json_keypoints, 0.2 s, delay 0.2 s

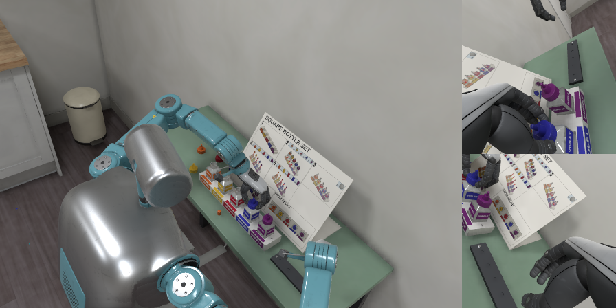R 439 -341 153, 0 0 -100, 92 39 0, 25, tips 15 27 124, 24 67 125, 6 66 125. L 476 -29 106, -1 1 -100, -59 81 1, 25, tips 15 -26 124, 24 -66 126, 6 -67 125. Base. Camera -148 -657 1092, 47 58 -66, 81 -59 6
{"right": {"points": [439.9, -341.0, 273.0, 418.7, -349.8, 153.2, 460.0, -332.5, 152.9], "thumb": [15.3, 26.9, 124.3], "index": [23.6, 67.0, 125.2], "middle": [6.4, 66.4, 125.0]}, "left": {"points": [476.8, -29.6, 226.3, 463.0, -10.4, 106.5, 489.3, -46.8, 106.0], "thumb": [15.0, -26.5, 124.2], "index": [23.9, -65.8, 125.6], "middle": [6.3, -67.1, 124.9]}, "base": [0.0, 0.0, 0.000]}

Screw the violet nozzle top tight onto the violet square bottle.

{"right": {"points": [440.1, -341.2, 272.9, 418.7, -350.1, 153.0, 460.3, -332.7, 152.8], "thumb": [15.3, 26.5, 124.6], "index": [23.6, 67.2, 125.3], "middle": [6.4, 66.6, 125.1]}, "left": {"points": [476.6, -30.3, 225.0, 478.9, -14.4, 105.2, 474.6, -43.9, 104.9], "thumb": [17.2, -48.5, 117.2], "index": [21.7, -52.4, 121.5], "middle": [6.2, -57.9, 120.9]}}
